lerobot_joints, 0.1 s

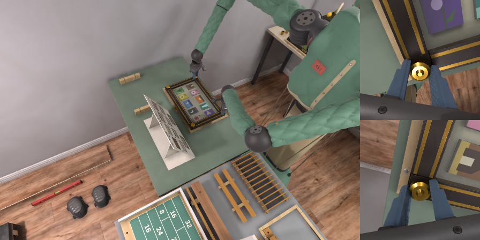R joints 60 95 -113 104 75 -39 78, 364 -741 50, 0 1 -100, 88 47 0, 29. L joints 69 -14 -121 93 66 -67 -93, 369 -347 50, 0 0 -100, -52 -85 0, 28. Torso joints 940. Base. Camera 1063 297 1267, -27 -49 -83, -88 47 1
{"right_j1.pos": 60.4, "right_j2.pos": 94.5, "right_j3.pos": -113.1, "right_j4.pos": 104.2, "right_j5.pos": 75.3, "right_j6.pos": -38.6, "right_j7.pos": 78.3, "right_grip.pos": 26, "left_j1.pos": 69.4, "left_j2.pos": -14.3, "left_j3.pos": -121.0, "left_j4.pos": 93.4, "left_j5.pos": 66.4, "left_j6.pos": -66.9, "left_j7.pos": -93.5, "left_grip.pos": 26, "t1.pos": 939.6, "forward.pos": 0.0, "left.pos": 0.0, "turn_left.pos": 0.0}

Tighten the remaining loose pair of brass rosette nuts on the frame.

{"right_j1.pos": 59.5, "right_j2.pos": 94.5, "right_j3.pos": -112.1, "right_j4.pos": 104.2, "right_j5.pos": 75.0, "right_j6.pos": -39.0, "right_j7.pos": 106.2, "right_grip.pos": 17, "left_j1.pos": 72.5, "left_j2.pos": -16.1, "left_j3.pos": -123.7, "left_j4.pos": 93.7, "left_j5.pos": 69.0, "left_j6.pos": -63.6, "left_j7.pos": -119.8, "left_grip.pos": 17, "t1.pos": 939.2, "forward.pos": 0.0, "left.pos": 0.0, "turn_left.pos": 0.0}
